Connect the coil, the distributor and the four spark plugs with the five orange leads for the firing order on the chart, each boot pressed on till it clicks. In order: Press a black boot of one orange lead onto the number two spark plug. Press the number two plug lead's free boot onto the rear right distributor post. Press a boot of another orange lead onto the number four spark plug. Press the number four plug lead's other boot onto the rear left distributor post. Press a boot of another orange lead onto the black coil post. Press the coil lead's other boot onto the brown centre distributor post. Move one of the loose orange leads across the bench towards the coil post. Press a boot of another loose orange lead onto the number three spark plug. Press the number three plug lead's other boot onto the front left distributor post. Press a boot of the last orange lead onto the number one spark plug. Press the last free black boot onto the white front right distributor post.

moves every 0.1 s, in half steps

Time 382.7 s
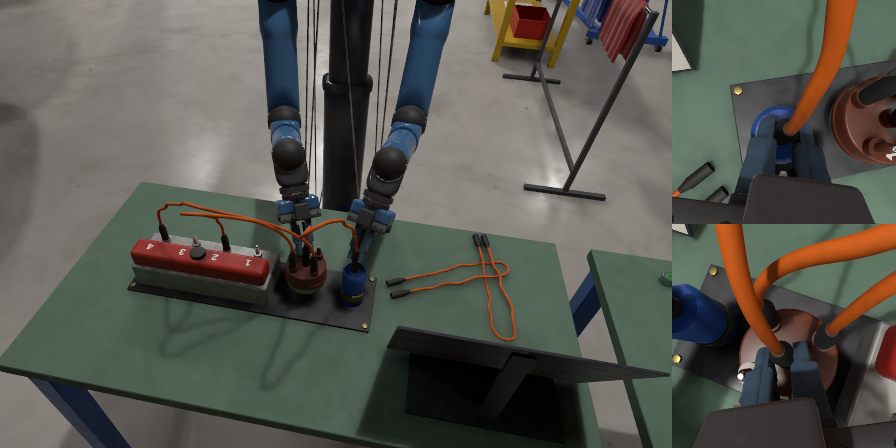C544 R486696426518583447406499467016e466672531 L516694419471582450413501550017e554664522

R500538500 L500534500
R500530500 L500528500
R500514500 L500512500
R500506500 L500504500
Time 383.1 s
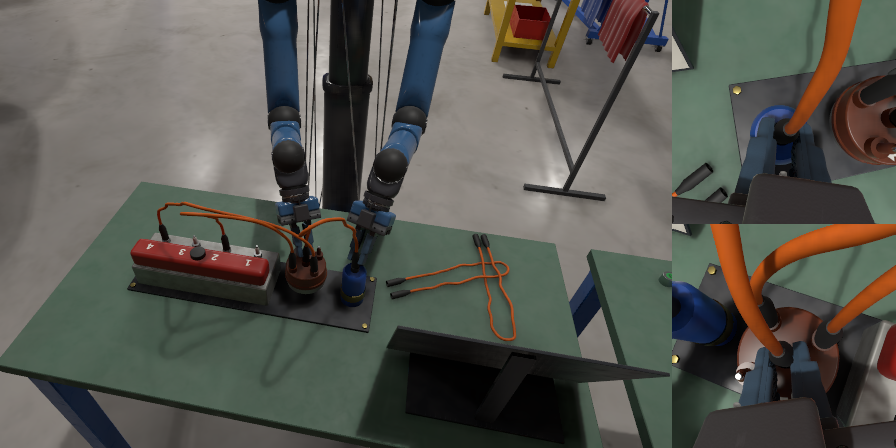C544 R486698426518583448406500467016e466672532 L516695419471582450414500550017e555665522

R500496500 L500494500
hold
R500494500 L499492502
hold
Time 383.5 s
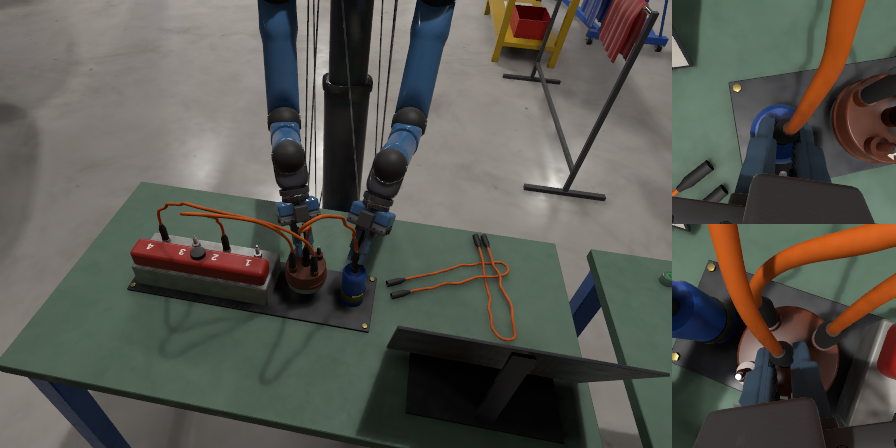C544 R486698426518585450406500467016e466672531 L516695419472583452414500550017e554665522

hold
hold
hold
hold
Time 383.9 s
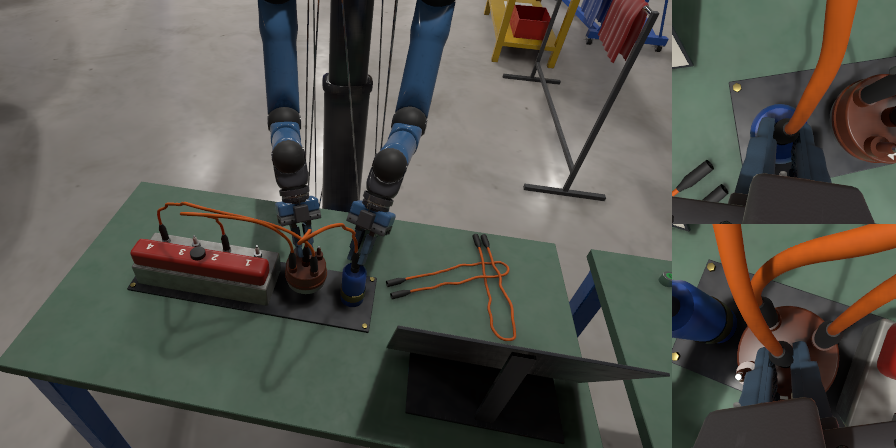C544 R486698426518585450406500467016e466672531 L516695419472583452414500550017e554664522

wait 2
R500500500 L499498502
R500504500500500500510 L499502502499500502510
R500506500 L499504502
hold
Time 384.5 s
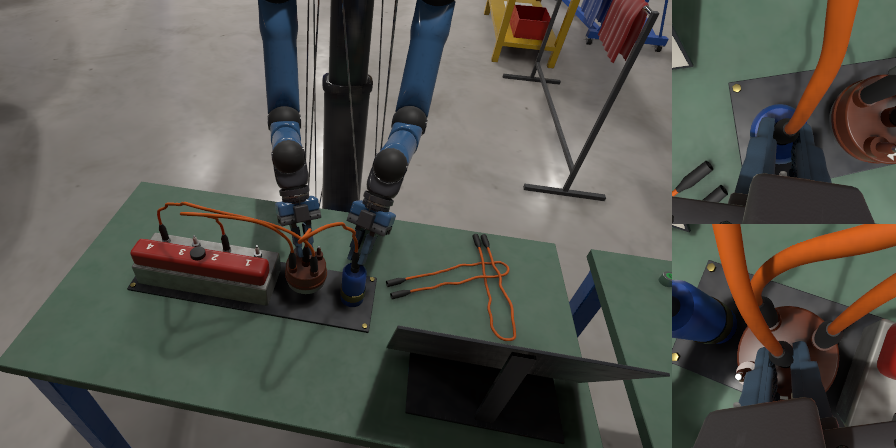C544 R486698426518584449406500467016e466672531 L516695419471583452413499550017e554664522

hold
L502502501
R498492504 L505494504
R498484510 L508486512
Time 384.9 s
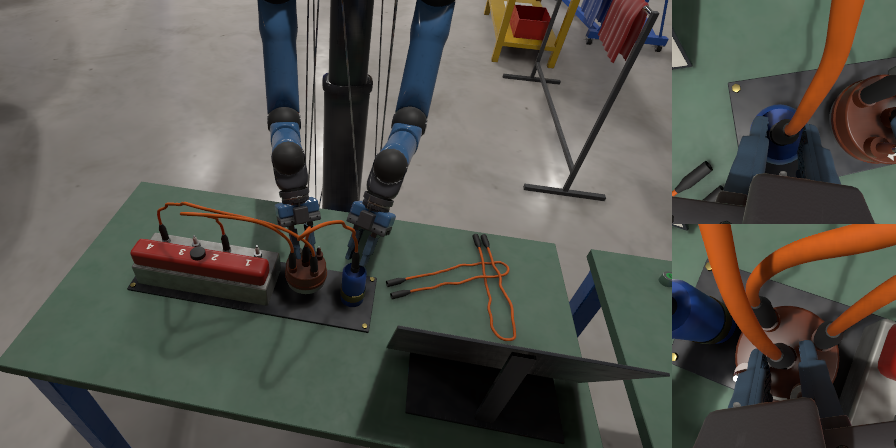C544 R486698425518585450406500467026e466672531 L516694419471583452414499550027e555665522

R497476521 L510476522
R497470531500500500503 L513470534500500500503
R498464549498500499500 L518466552497500501500
R501464566496500498507 L524468565494500504507
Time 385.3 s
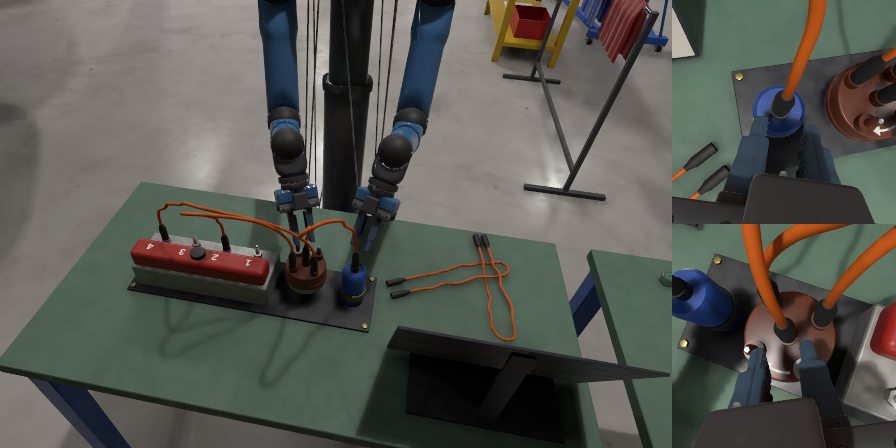C544 R485692433518584449406500467026e465674535 L519688426471582451414499550027e556668527

R505472581490500498500 L529478577486500507500
R507480593485500495504 L533488583479500513503
R507486604477498492500 L534494576473500516500
R505488603472498490500 L532498560473500516500
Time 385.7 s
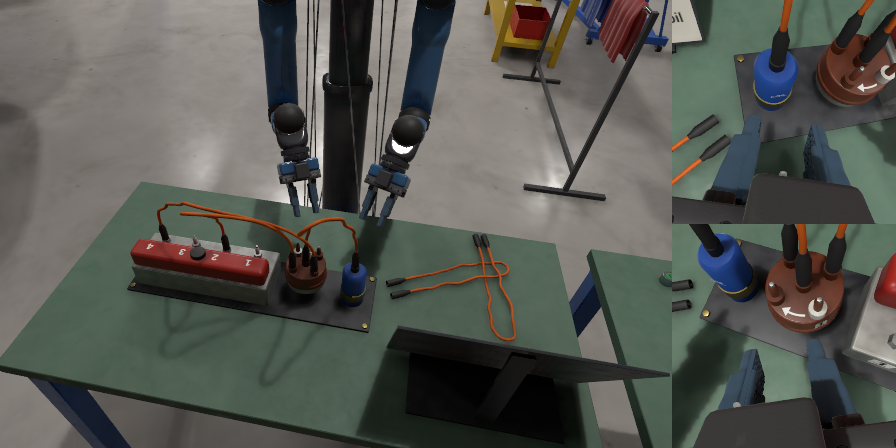C544 R486687452521577440406500466037e463679558 L526685443465571440413499550037e564677549

R502490589472500490500 L523500541479500513500
R501492572475500491500 L514500524485500509500
R499496548483500495500 L505502509
R499498526489500495500 L502502501
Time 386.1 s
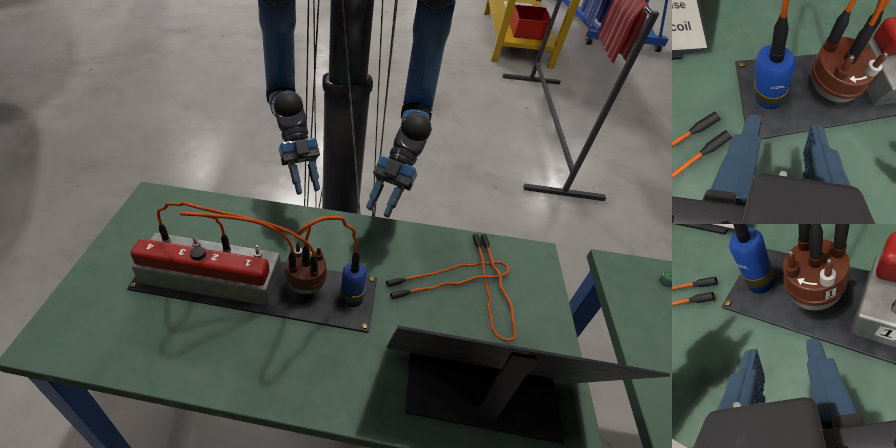C544 R486685469526564427406500467037e458678584 L529684450460561432414500550037e567679562

R501500512
hold
hold
hold
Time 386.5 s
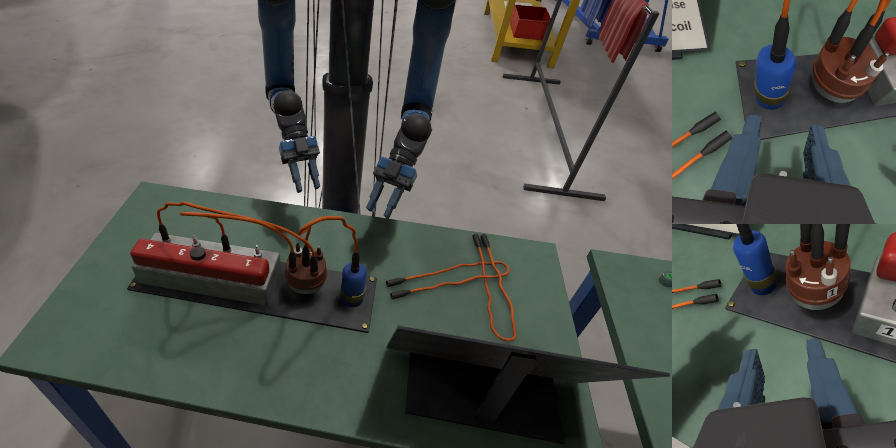C544 R486685470527562426406500466037e457678588 L529685450460561432414499550037e567679562

B500501500
B504507495
B510519486
B518531476
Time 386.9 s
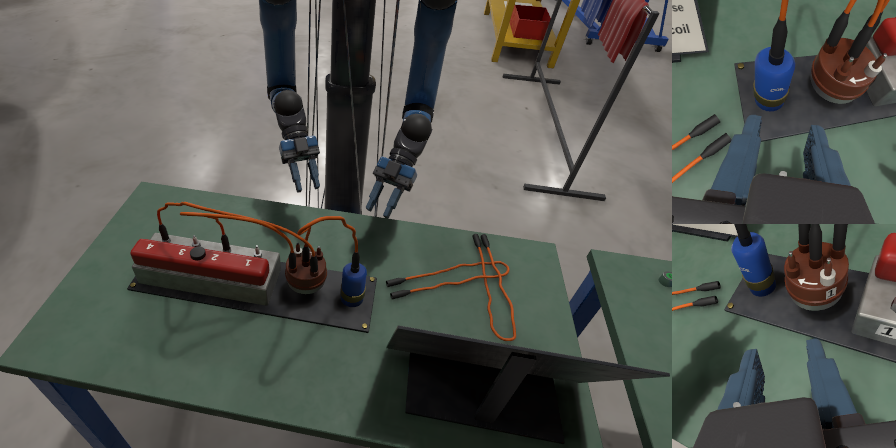C544 R486685470525561425405501468037e461678587 L529684448459561433415500552037e570679559

B523540469
B527547465
B529550463
B528547464
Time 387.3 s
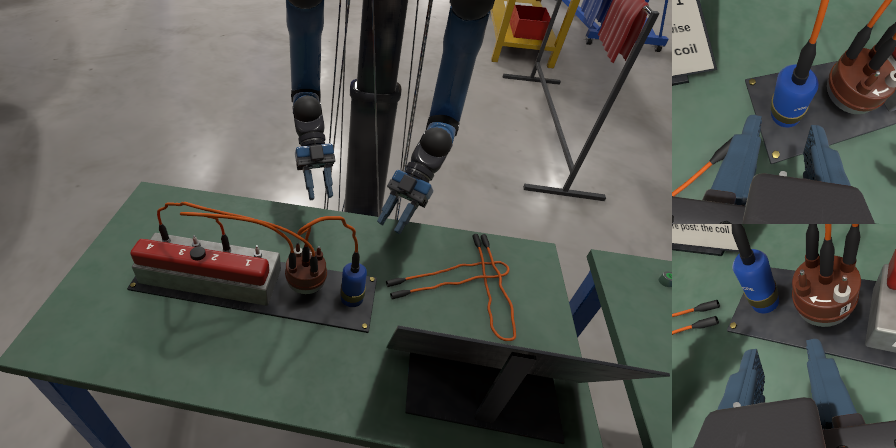C544 R496685461517562423402500478037e481678581 L536685435452561437420499561037e587679542

B524541467
B519533474
B513522483
B505510492
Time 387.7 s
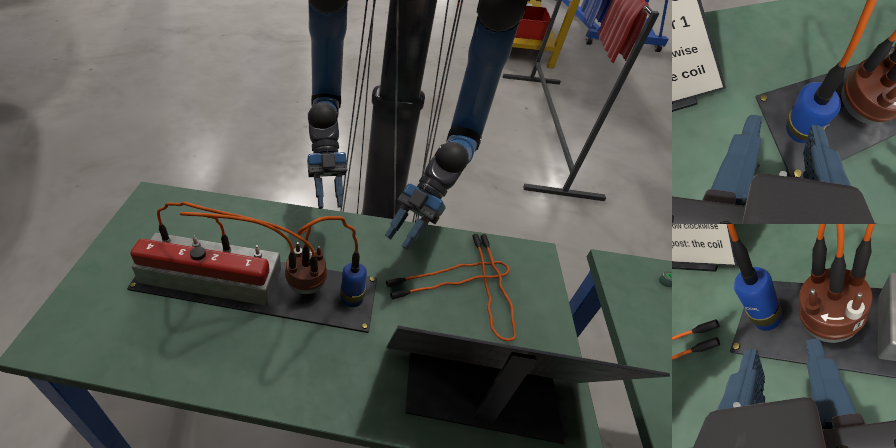C544 R501685454511562422401500486037e496678575 L539685425447562442426499567037e598679528

hold
hold
hold
hold
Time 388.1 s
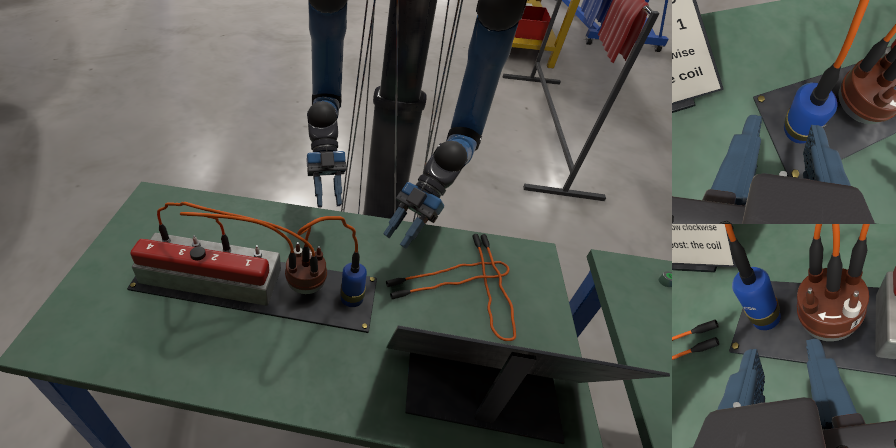C544 R500685455511561422401500487037e496678575 L537684426447561442426500567037e598679527

hold
R494500495500502500500 L515506491505498498497
R476496496500506500500 L527512488509494495500
R453494497500512500500 L545518483516488489500
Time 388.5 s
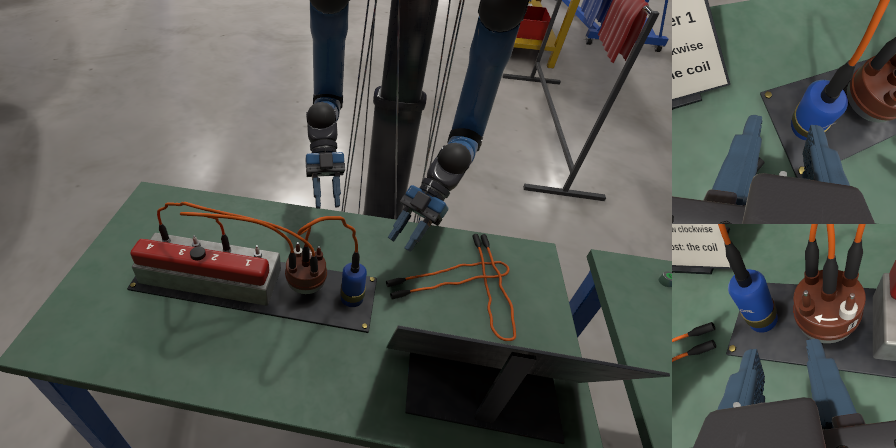C544 R498684454509562422401500489037e497678574 L541686424449564443425498566034e598679526

R434492495498518499500 L564528474524482486490
R413490490497522501500 L586538464531476483500
R400490484497526501500 L605546457538472479500
R392488483497530501500 L613546452541470477500
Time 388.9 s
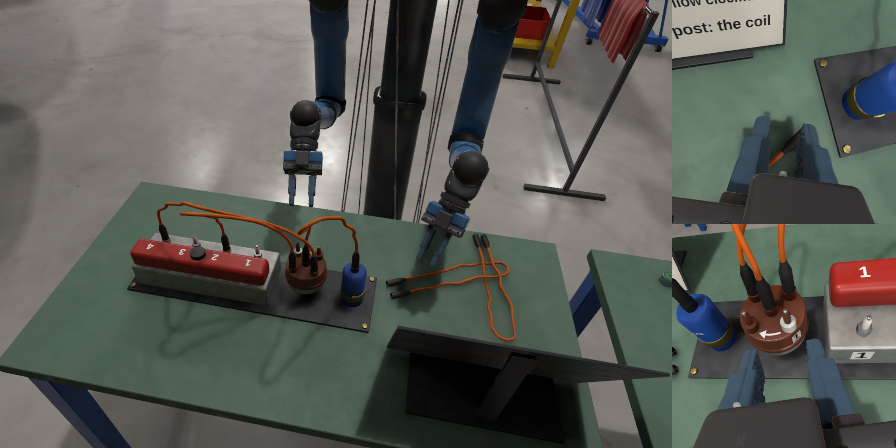C544 R479682452497560420400500505037e499679570 L559694417467582452414495551024e597678516

R388488485497532501500 L613546452543470477500
R387488487497530501500 L612546456544470480500
R392488487497528501500 L610544459543468482500
R406488489499526502500 L604542463539470482500
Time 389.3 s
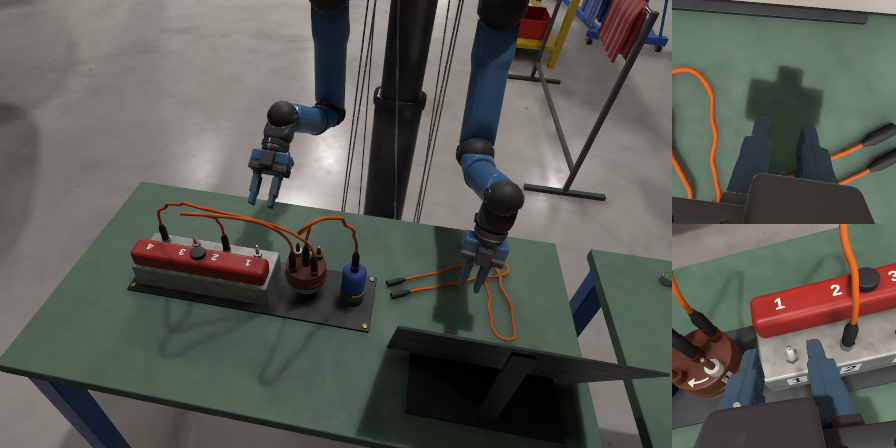C544 R455680448479559422404501527037e498680560 L584705407488597478404495528024e598671496

R426490494498522504500 L592542466535474485500
R450492495499516502500 L570544474527480488500
R470494498499508502500 L549546483519484491500
R485496500499504502500 L528542491511492494500
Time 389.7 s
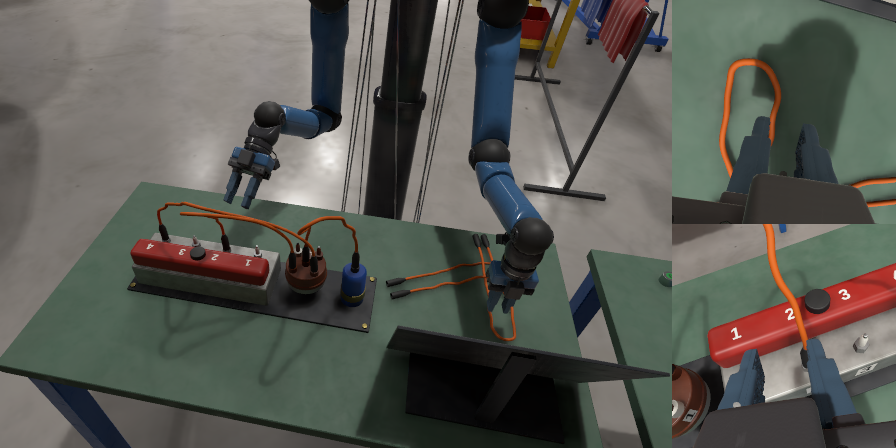C544 R443678447469558424407500538037e495680554 L600715401499600499401499511024e601663482

L512534497503496497500
L502524501
L500514500
L500506500
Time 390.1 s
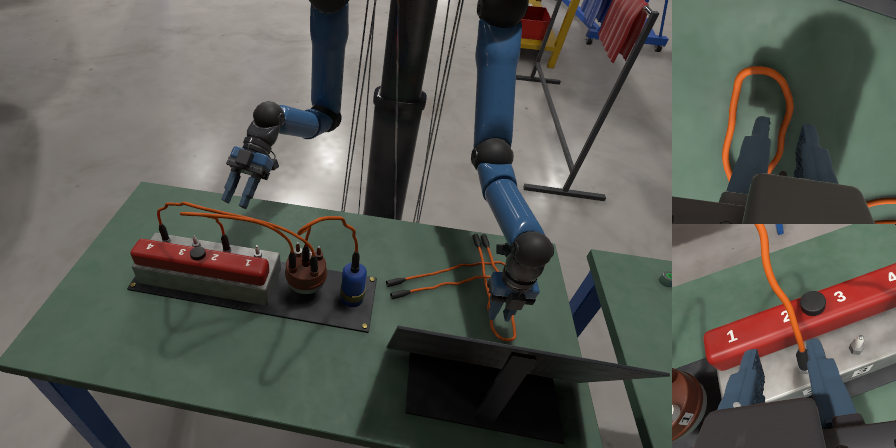C544 R442678447468557425408499538037e495680554 L602721401500600500400500509024e602662480

L500502500
R500500500
hold
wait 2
L497498501
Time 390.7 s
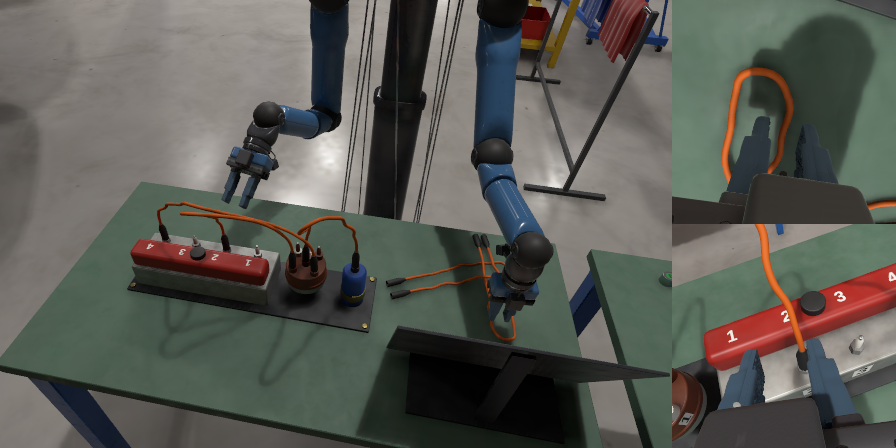C544 R442678447468557425408499538037e495680554 L602721401500600500400500509024e602662481

R499500502
hold
hold
hold
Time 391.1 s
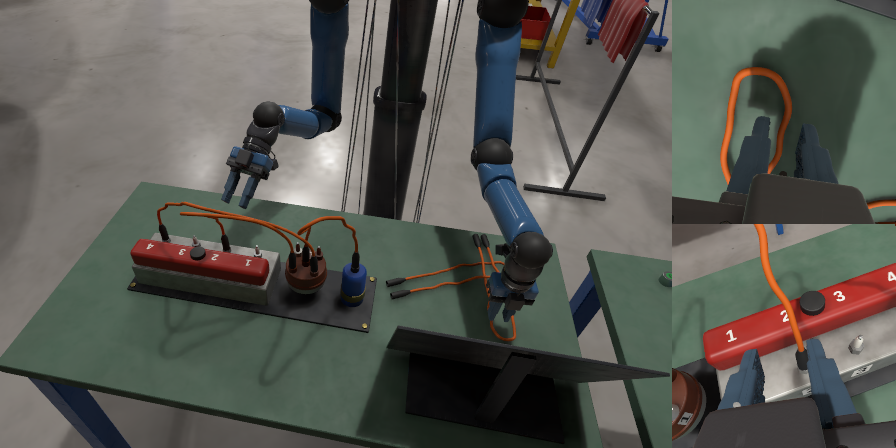C544 R442678447468557425408499538037e495680554 L602721401500600500400500509024e602662481

L499508502500498500500
L497518501500496500500
L497530501500496500500
L498536499500494500500
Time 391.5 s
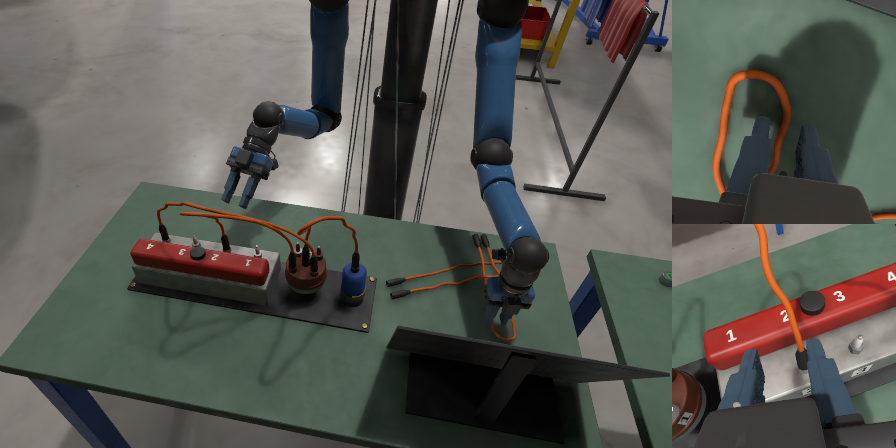C544 R442678447468557425408499538037e495680554 L601726401500600500400500507024e602662481

L498534499
L498526499498498499500
L499518502
L499510502
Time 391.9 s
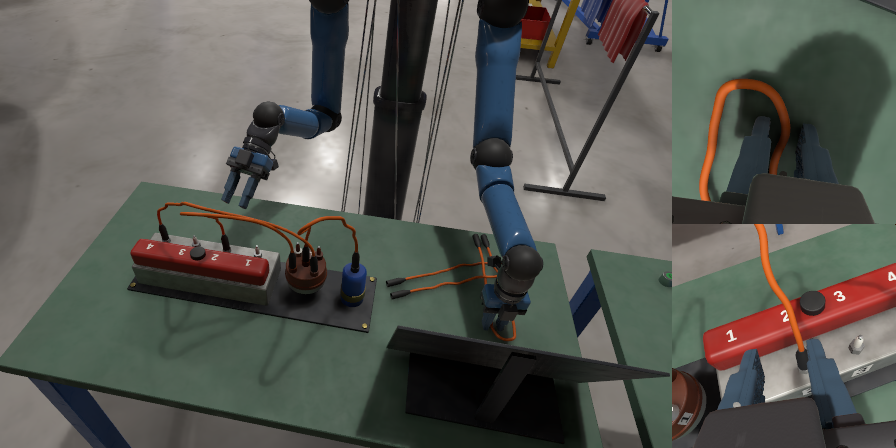C544 R442678447468558425408499538037e495680554 L601731401500600500400500505024e601662480

L500504500
hold
hold
L500504500500500500476
hold
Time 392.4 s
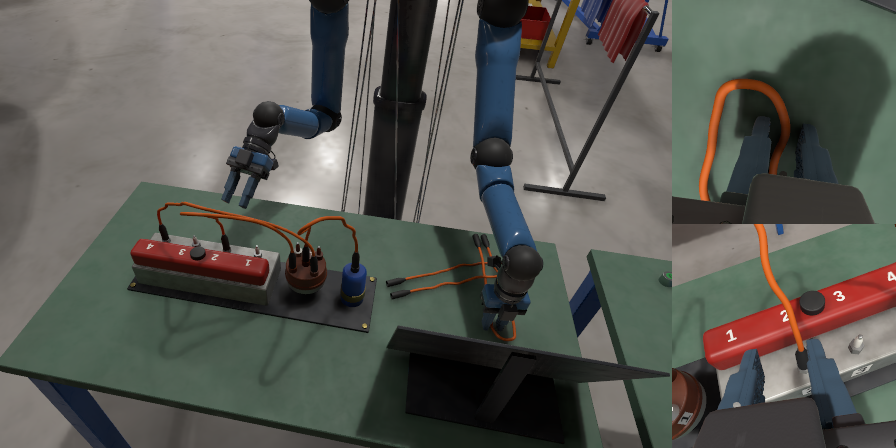C544 R442678447468557425408499538037e495680554 L601731401500600500400500505024e601661480

hold
hold
L502504501
hold
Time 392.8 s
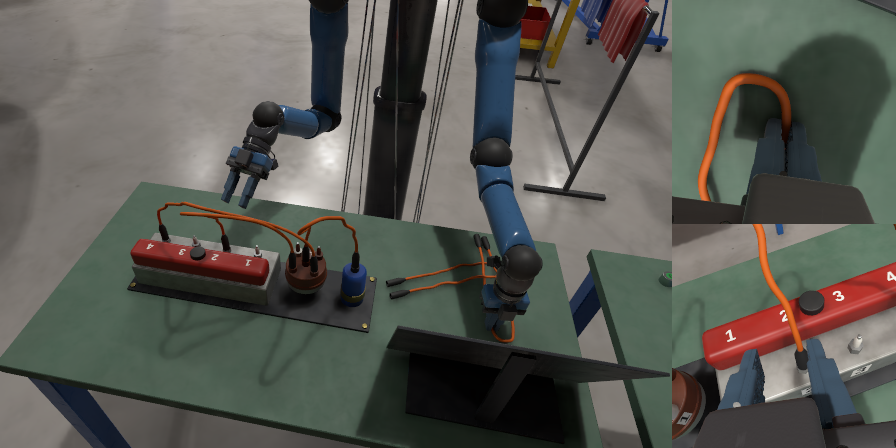C544 R442678447468557425408499538037e495680554 L601731401500600500400500505007e601661480

hold
hold
L503498499
L502488496
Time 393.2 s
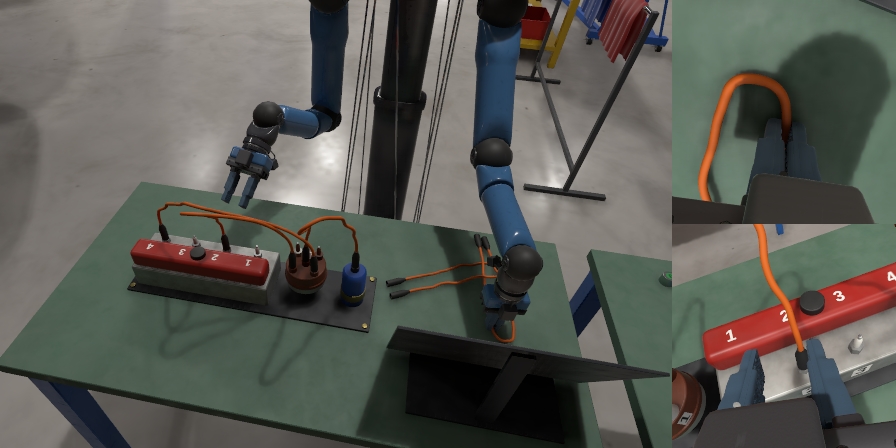C544 R442678447468558425408499538037e495680554 L601731401500600500400500505006e601661480

L501468494
L501450494
L499432497
L499416502
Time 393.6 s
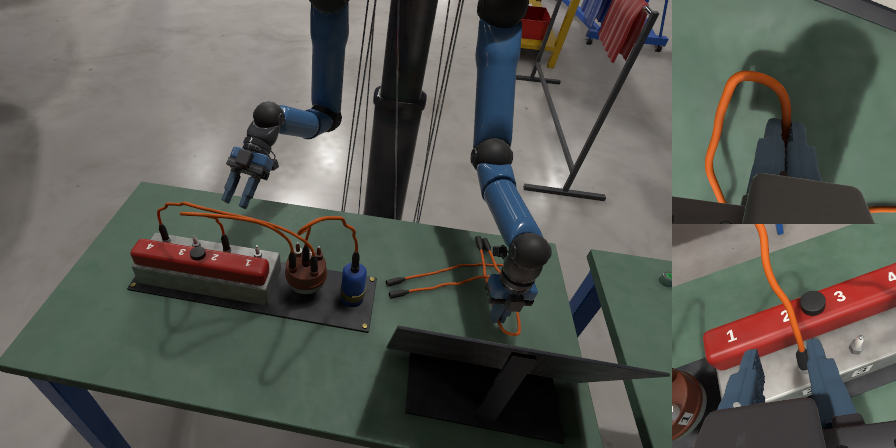C544 R442678447468557425408499538037e495680554 L601719400500600499400500505006e601661480

L500406504493500501500
L501400503485500500500
L501398498476500500500
L501396494469500501500
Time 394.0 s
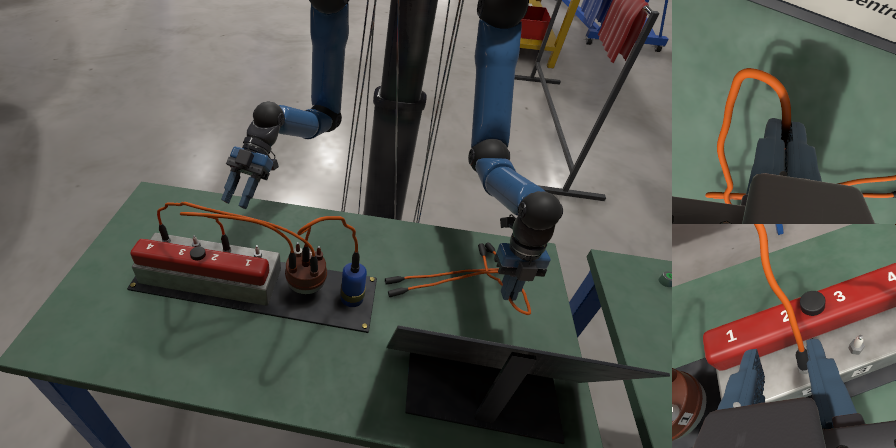C544 R442678447468558425408499538037e495680554 L601696400500599484400501505006e601664484

L501396494464500502500
L500394491462500501500
L500394491465500500500
L500396491465500500500
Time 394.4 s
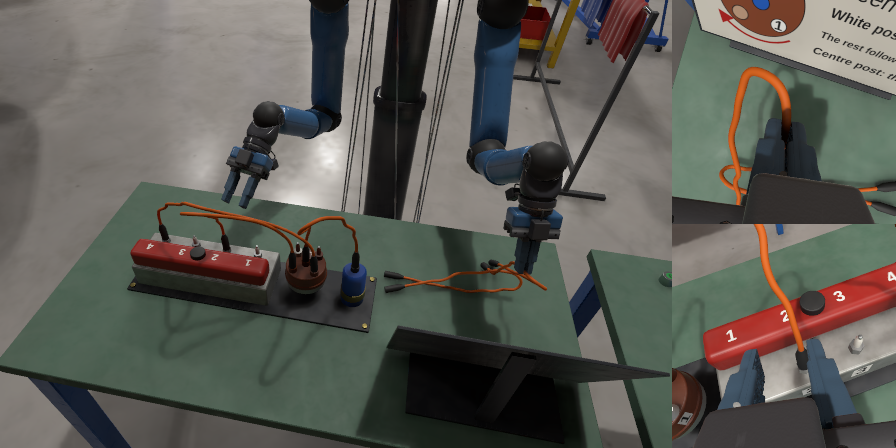C544 R442678447468557425408499538037e495680554 L601673398500591458400502504006e602666487

L500396491465500500500
L500396491467500501500
L499394493469500501500
L501396494469500501500
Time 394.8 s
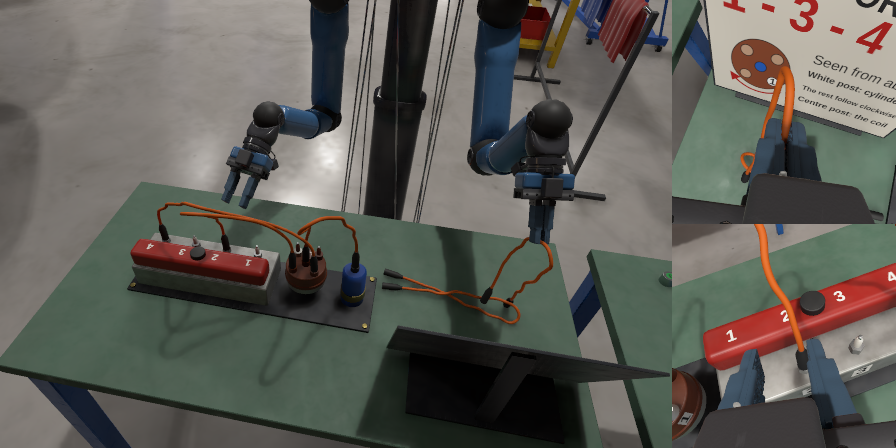C544 R442678447468557425408499538037e495680554 L601649396500577436400502504006e601665486

L501404494471500500500
L500416496476500500500
L500438496483500499500
L501462498489500500500
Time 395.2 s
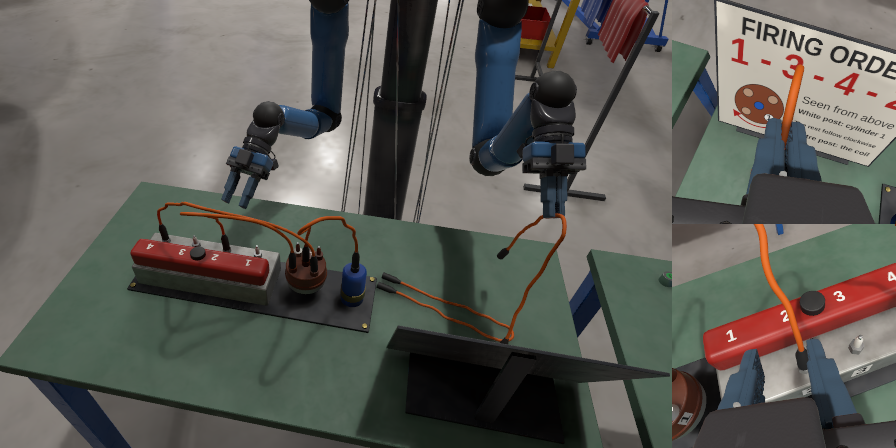C544 R442678447468557425408499538037e495680554 L601634395500566425400503503006e601663482

L500480500
L500494500
hold
hold
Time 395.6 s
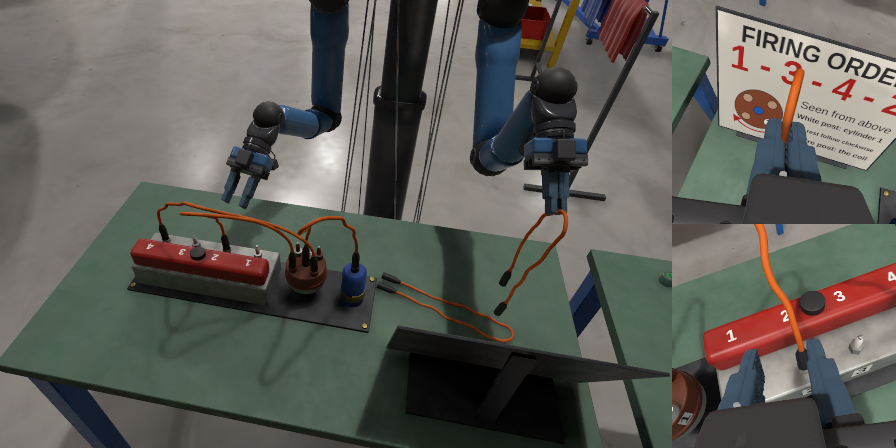C544 R442678447468558425408499538037e495680554 L601632395500565424400503503006e601662481

hold
hold
hold
hold
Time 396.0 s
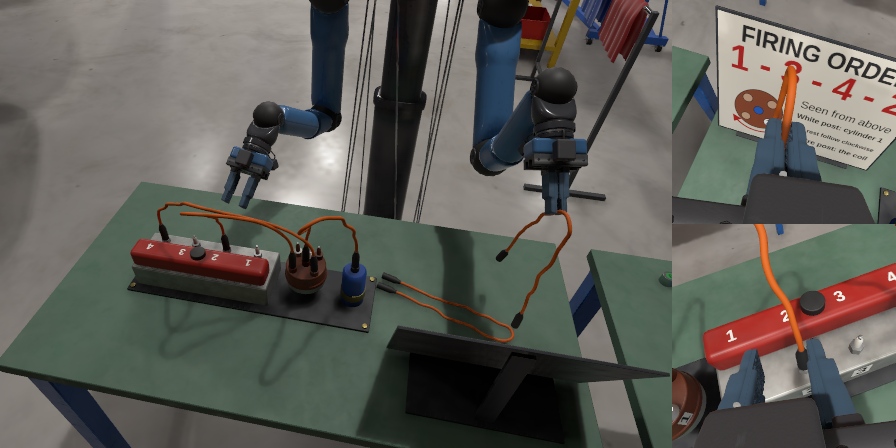C544 R442678447468558425408499538037e495680554 L601632395500565424400503503006e601662481

hold
hold
hold
hold
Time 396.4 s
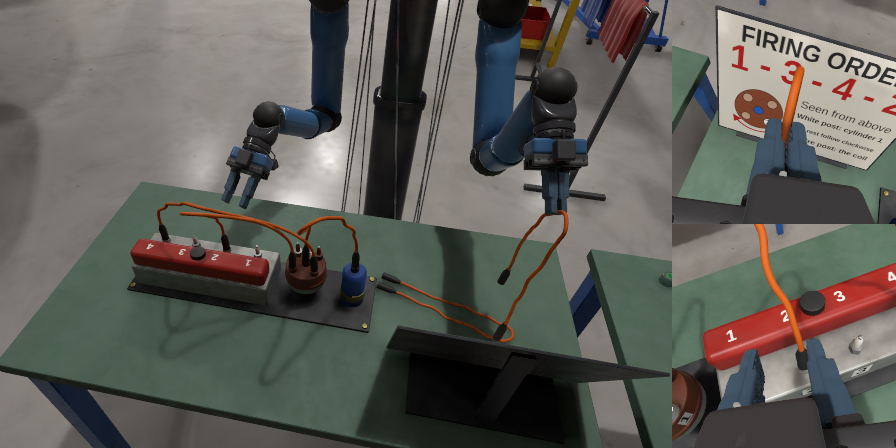C544 R442678447468558425408499538037e495680554 L601632395500565424400503503006e601662481

hold
hold
hold
hold
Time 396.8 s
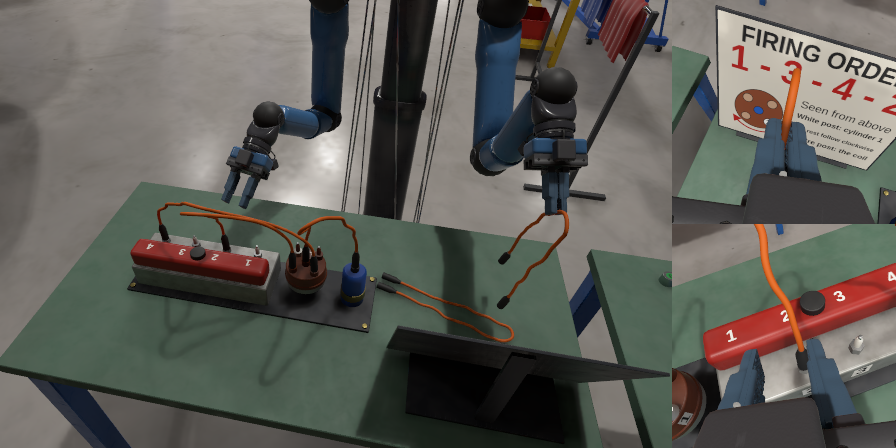C544 R442678447468558425408499538037e495680554 L601632395500565424400503503006e601662481

hold
hold
hold
hold
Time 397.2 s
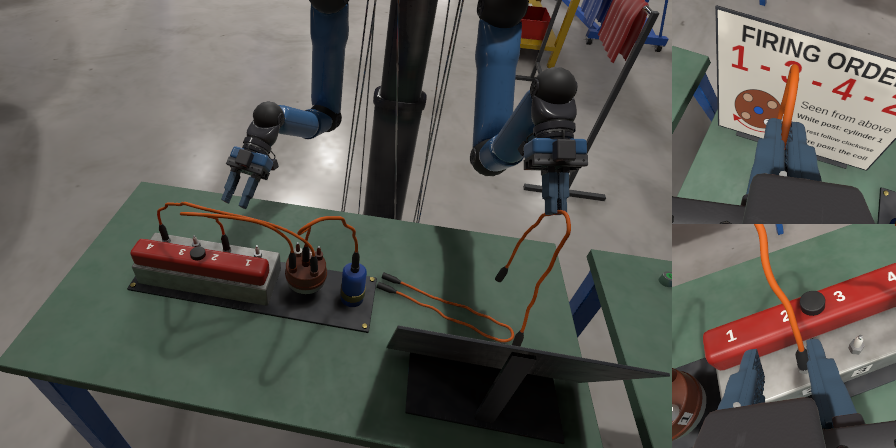C544 R442678447468558425408499538037e495680554 L601632395500565424400503503006e601662481

hold
hold
hold
hold
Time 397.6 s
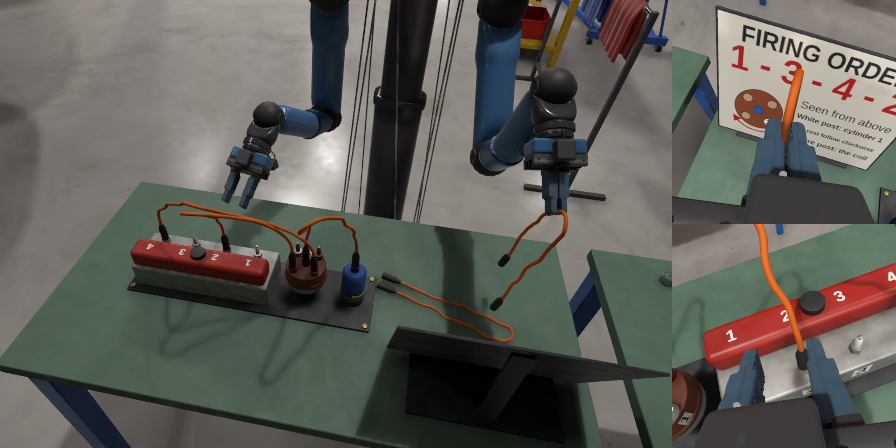C544 R442678447468558425408499538037e495680554 L601632395500565424400503503006e601662481

hold
hold
hold
hold
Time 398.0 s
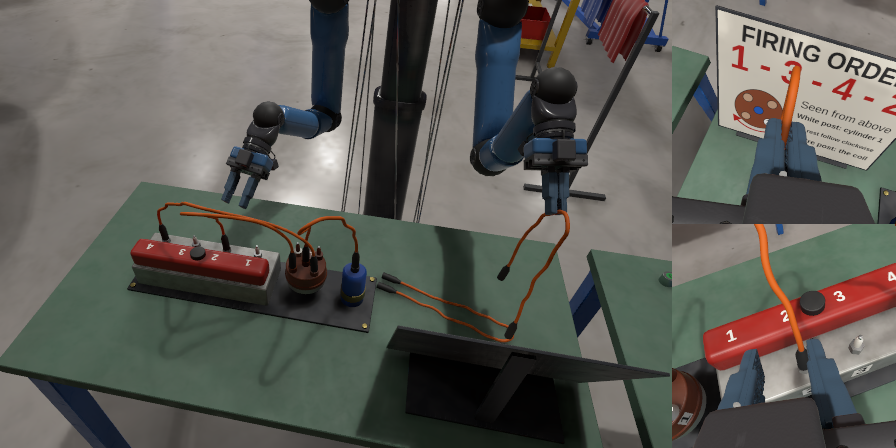C544 R442678447468558425408499538037e495680554 L601632395500565424400503503006e601662481

hold
hold
hold
hold
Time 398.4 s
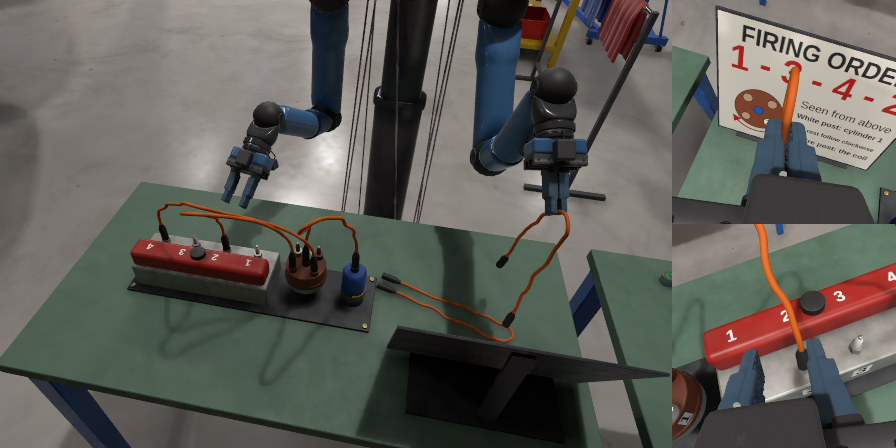C544 R442678447468558425408499538037e495680554 L601632395500565424400503503006e601662481

hold
hold
hold
hold
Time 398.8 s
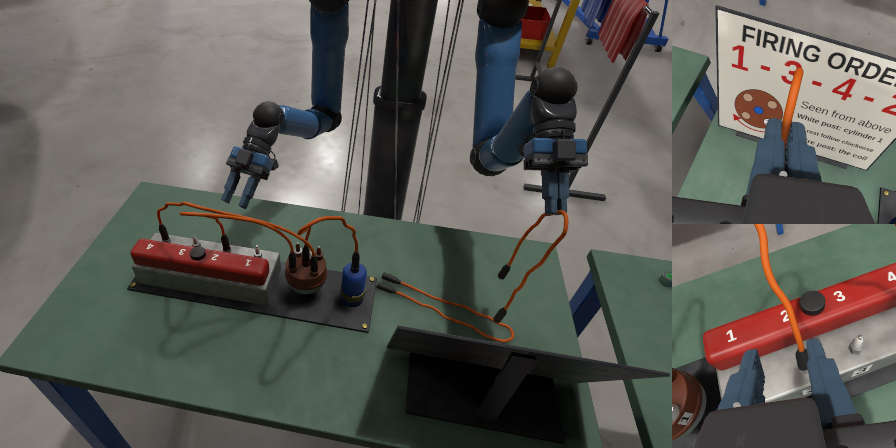C544 R442678447468558425408499538037e495680554 L601632395500565424400503503006e601662481

hold
hold
hold
hold
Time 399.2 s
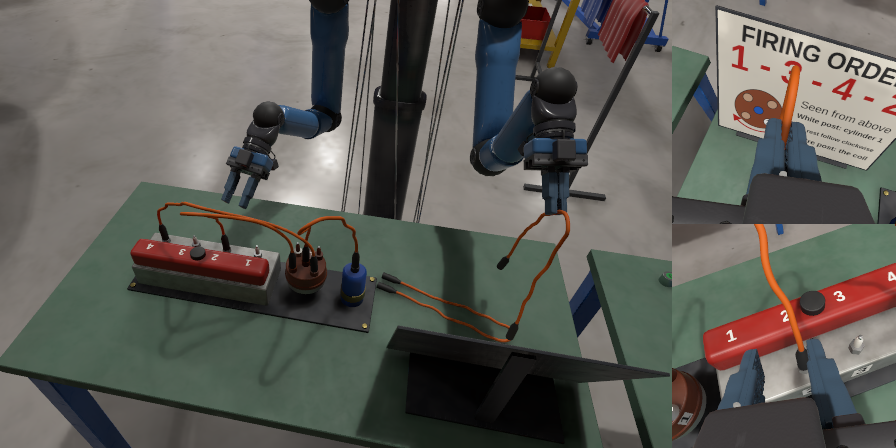C544 R442678447468558425408499538037e495680554 L601632395500565424400503503006e601662481

hold
hold
hold
hold
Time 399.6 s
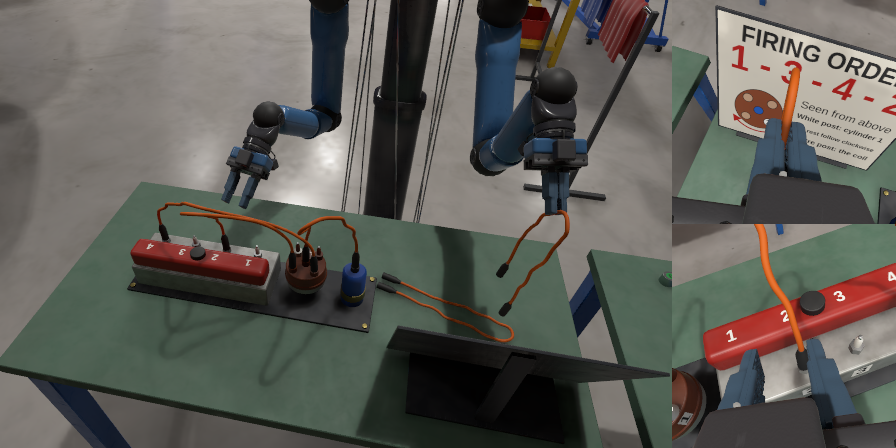C544 R442678447468558425408499538037e495680554 L601632395500565424400503503006e601662481

hold
hold
hold
hold
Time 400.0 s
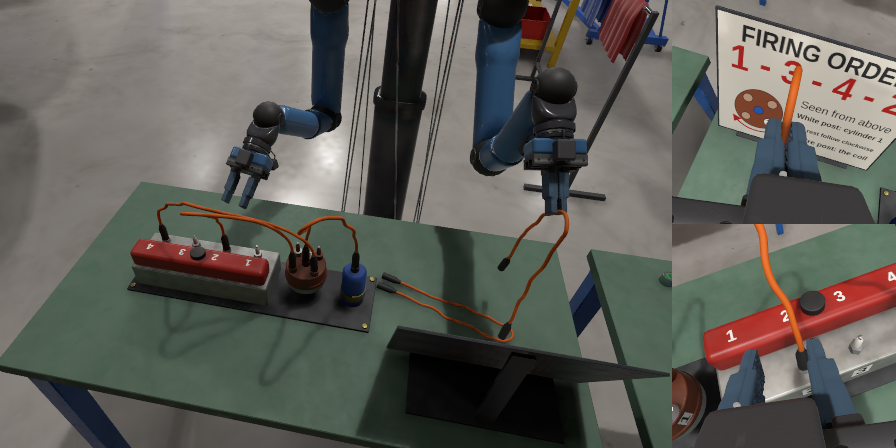C544 R442678447468558425408499538037e495680554 L601632395500565424400503503006e601662481

hold
hold
L490498507499498506500
L478498514500496511500
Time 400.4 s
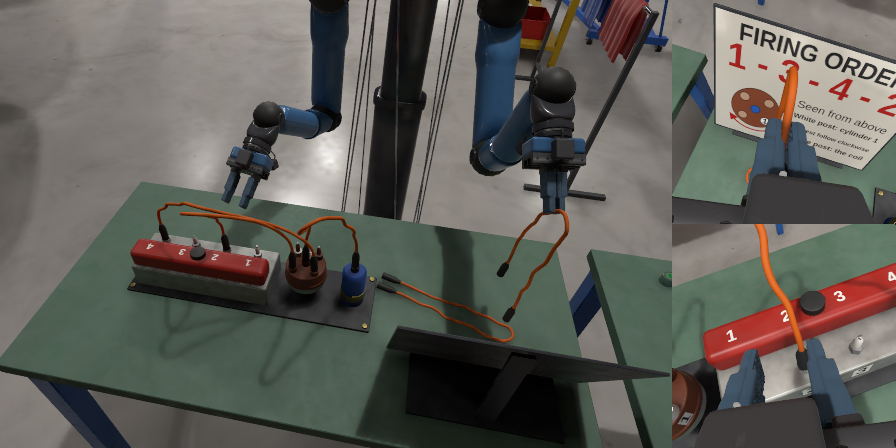C544 R442678447468558425408499538037e495680554 L600632396498565424400500502006e601662482

L462500527498494519500
L444498538500492529500
L425498550503490538500
L410498554504488545500
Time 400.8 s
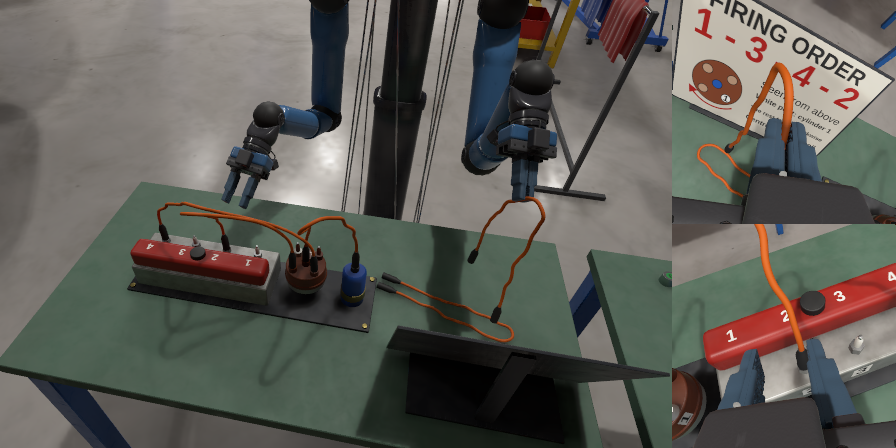C544 R442678447468558425408499538037e495680554 L586632405488563423403476495006e597665486

L403498555505488548500
L399498556509488550500
L398500553510488551500
L395498550512488551500
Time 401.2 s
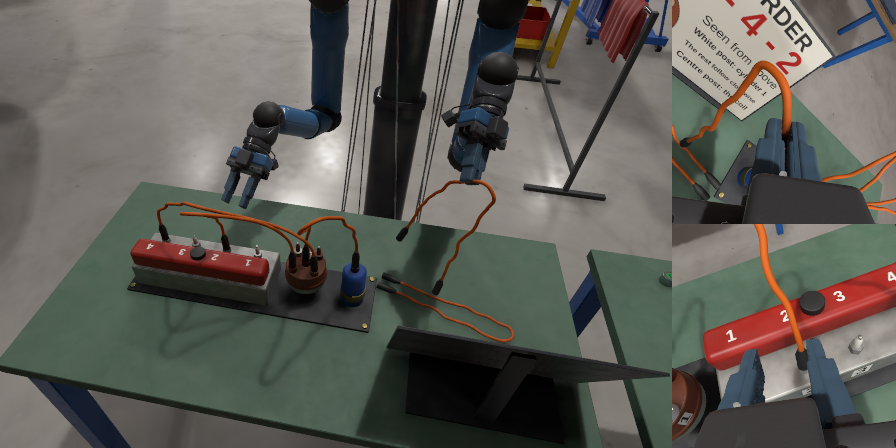C544 R442678447468558425408499538037e495680554 L563632417472560425420442483006e590668492

L393498549515488550500
L393498549517488549500
L392498551520490548500
L393498553523492547500
